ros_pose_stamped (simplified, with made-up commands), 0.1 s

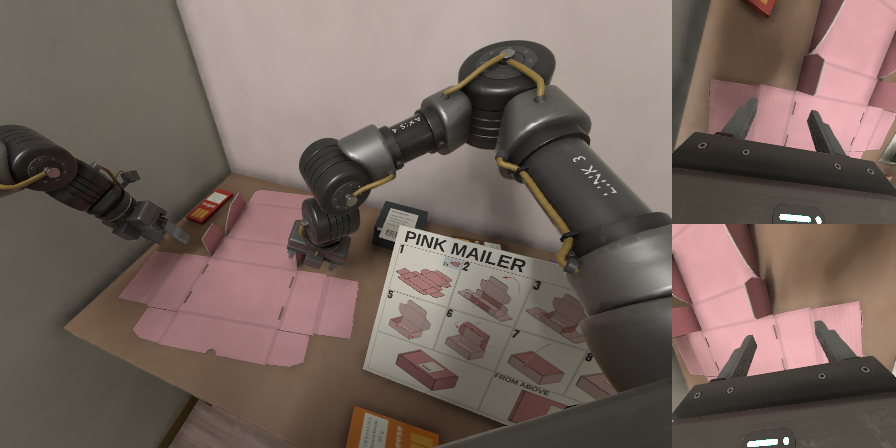R 504 -47 98, 34 14 -93, -37 -89 -27, 82. L 637 270 98, 14 -34 -93, -38 -89 27, 70. Base. Camera 128 -17 593, 68 -15 -72, -22 -98 0
right_pose: {position: {x: 0.5043, y: -0.0469, z: 0.0979}, orientation: {x: -0.959, y: 0.212, z: -0.156, w: 0.107}}
right_gripper: {position: 0.0817}
left_pose: {position: {x: 0.6371, y: 0.2699, z: 0.0980}, orientation: {x: 0.965, y: -0.180, z: 0.103, w: 0.157}}
left_gripper: {position: 0.0701}
base: {forward: 0.0000, left: 0.0000, turn_left: 0.000}

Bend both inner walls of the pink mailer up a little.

right_pose: {position: {x: 0.4517, y: -0.0783, z: 0.0591}, orientation: {x: -0.968, y: 0.203, z: -0.142, w: 0.029}}
right_gripper: {position: 0.0900}
left_pose: {position: {x: 0.6226, y: 0.3299, z: 0.0591}, orientation: {x: 0.972, y: -0.187, z: 0.118, w: 0.084}}
left_gripper: {position: 0.0898}
